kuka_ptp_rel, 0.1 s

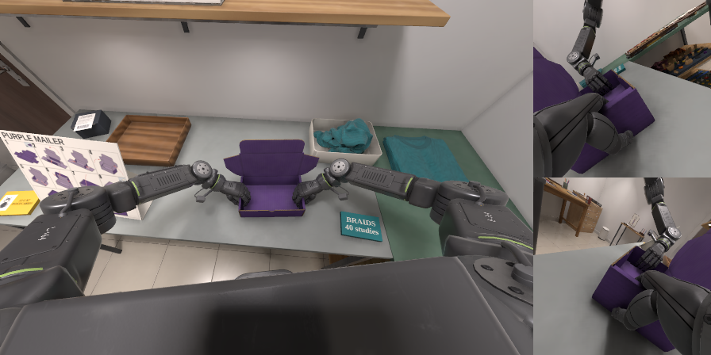R joints 46 51 -82 84 122 -51 -83, 394 -170 17, -18 19 -96, 2 98 19, 4, tips 14 33 103, 20 49 105, 4 49 104, -10 48 102, -24 50 91. L joints 56 34 -94 76 127 -49 -83, 416 62 19, -21 -19 -96, 12 97 -22, 7, tips 15 -32 102, 18 -50 104, 4 -51 104, -10 -52 101, -23 -54 91. Torso joints 806. Base. Head -6 57. Camera 118 -7 662, 54 -5 -84, -10 -100 0

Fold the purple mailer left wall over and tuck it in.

R: GRIP(0.0)
L: GRIP(0.0)
L: SET_thumb({thumb_x 0.3, thumb_y 1.1, thumb_z 0.6})
L: SET_middle({middle_x 0.0, middle_y -1.5, middle_z 0.4})
